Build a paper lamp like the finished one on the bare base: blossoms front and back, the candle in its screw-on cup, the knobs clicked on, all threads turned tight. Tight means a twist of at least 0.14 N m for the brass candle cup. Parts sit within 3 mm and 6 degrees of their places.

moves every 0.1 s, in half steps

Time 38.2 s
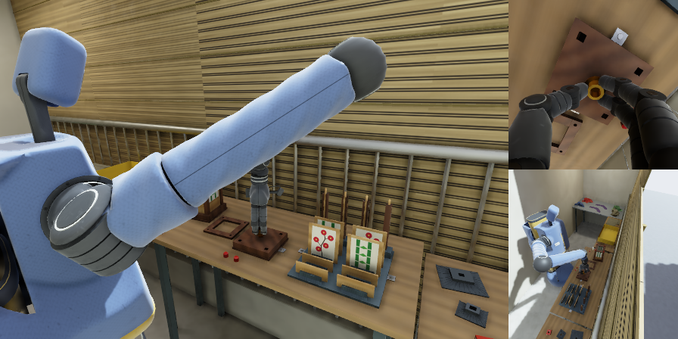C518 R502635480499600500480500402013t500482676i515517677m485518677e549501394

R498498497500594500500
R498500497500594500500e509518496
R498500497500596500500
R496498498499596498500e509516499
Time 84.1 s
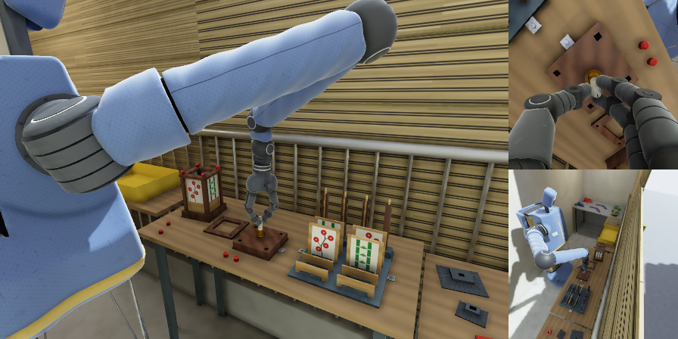C518 R503625480496600498404495474002t500487676i515513678m485510678e556483403

Rt500498500i500502500m500502500
Rt500497500i500503500m500503500
Rt500496500i500504500m500505500
Rt500492500i500508500m500512500
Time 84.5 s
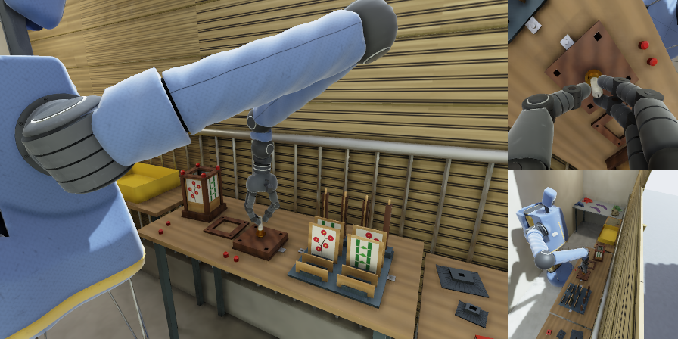C518 R503625480496600498404495474007t500484676i515516678m485512678e556483403

Rt500488500i500513500m500516500
Ri500509500m500512500
hold
hold
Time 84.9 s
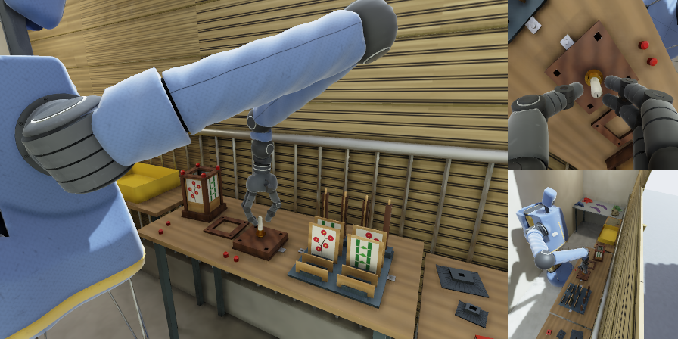C518 R503625480496600498404495474031t500473676i515526678m485526678e556483403

R497488500
R497466500e495476489
R507448500502496499500e492462479
R522442499502486499500e492458471
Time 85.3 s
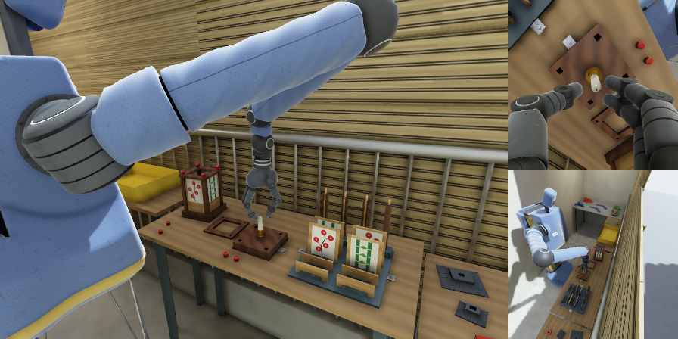C518 R503619480496600499404496473032t500472676i515526678m485527678e555478400

R537446496500476500500
R551458496500468500500
R558466496502464499500
R558468496502464499500e510500459
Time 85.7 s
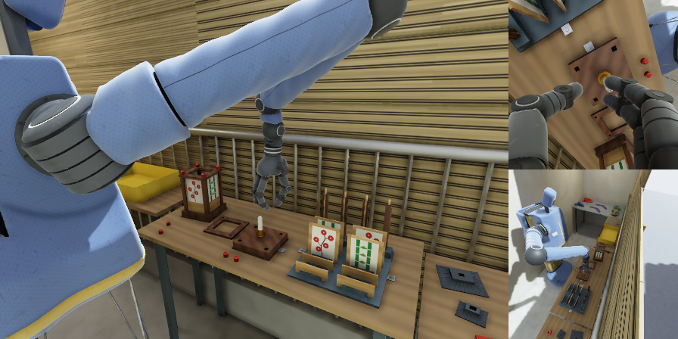C518 R514609479496600499412496452032t500472676i515526678m485527678e555471392

R561468496502464499500e514512458
R560470495502462499500e508502463
R558468496500462497500
R558468496500462497500
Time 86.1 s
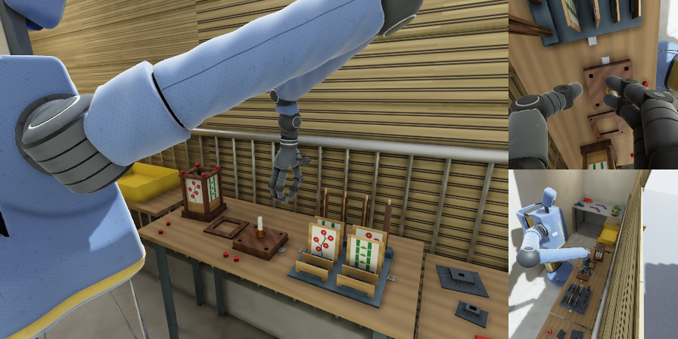C518 R527602478497600499429497430032t500472676i515526678m485527678e557471383

R559468497502464499500e502494472
R560468495502464499500e510514469
R560468495500462497500e506508474
R558468496500462497500e499492481
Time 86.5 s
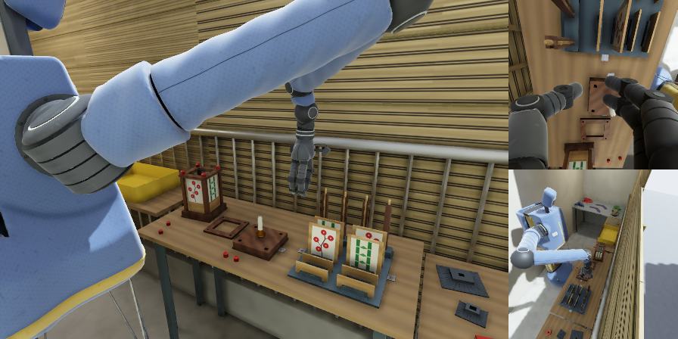C518 R541595478497600499451498413032t500472676i515526678m485527678e558471377

R557470497500464497500e495484486
R558476496500464497500e495484486
R561486496500462497500e496488491
R561494496500462497500e497492495
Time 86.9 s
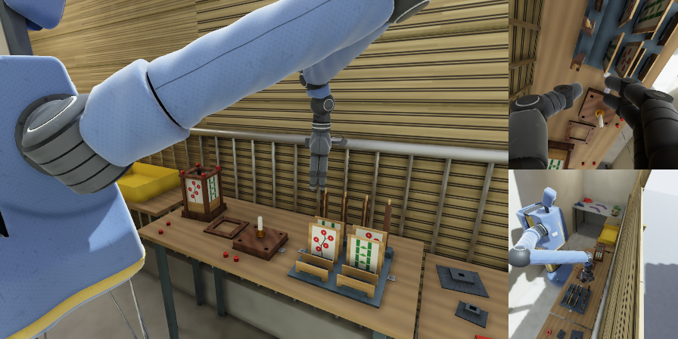C518 R555590477499600499478499403032t500472676i515526678m485527678e557468374

R558498496500464497500
R558500496500464497500e509516491
R558500496502464499500e513528491
R555502495502464499500e508518494
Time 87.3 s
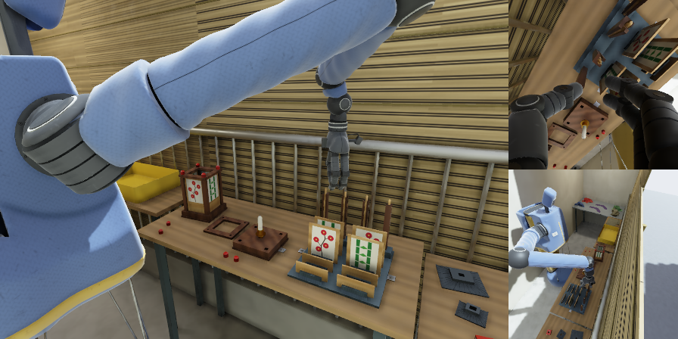C518 R568590476499600499505499400032t500472676i515526678m485527678e558470373

R544506496500470497500
R529512499500480497500
R514516500500490497500
hold
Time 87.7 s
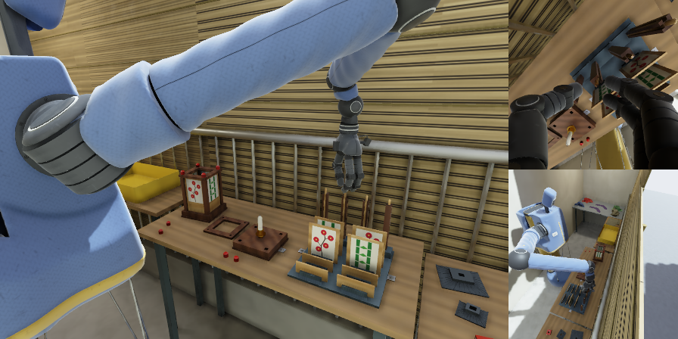C518 R576593476500600500522500402032t500472676i515526678m485527678e558472373

hold
hold
hold
R497516500
